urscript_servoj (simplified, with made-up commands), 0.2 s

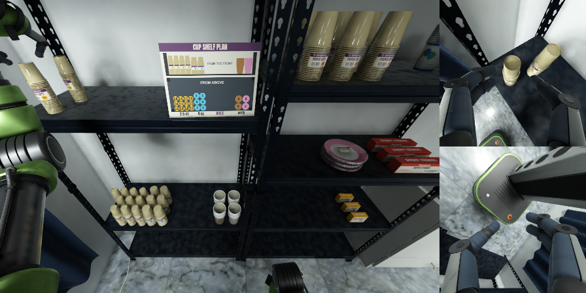R joints -5 -30 125 -6 -89 -140, 225 -175 742, -44 29 -85, -69 50 52, 44, tips 0 -31 145, 12 30 147, -12 30 146. L joints 33 88 75 29 -109 113, 665 575 1507, 45 54 -71, 77 -64 0, 56, tips 0 37 145, 12 -36 147, -12 -36 146. Torso joints 579. Base. Head 0 38. Camera 119 1 1597, 79 0 -62, 0 -100 0
right: servoj([-0.0821, -0.5153, 2.1779, -0.1081, -1.5585, -2.4520])
right: rq_move(167)
right: set_thumb([0.000, -0.031, 0.145])
right: set_index([0.012, 0.030, 0.147])
right: set_middle([-0.012, 0.030, 0.146])
left: servoj([0.5760, 1.5428, 1.3157, 0.5025, -1.8979, 1.9788])
left: rq_move(143)
left: set_thumb([0.000, 0.037, 0.145])
left: set_index([0.012, -0.036, 0.147])
left: set_middle([-0.012, -0.036, 0.146])
set_torso([0.579])
set_base([0.000, 0.000, 0.0000])
set_head([-0.0007, 0.6634])

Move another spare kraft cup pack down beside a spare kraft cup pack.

right: set_thumb([0.000, -0.030, 0.145])
right: set_index([0.012, 0.029, 0.147])
left: servoj([0.5816, 1.5276, 1.3043, 0.5033, -1.8759, 1.9640])
left: rq_move(142)
left: set_middle([-0.012, -0.036, 0.147])
set_base([0.000, 0.000, -0.0001])
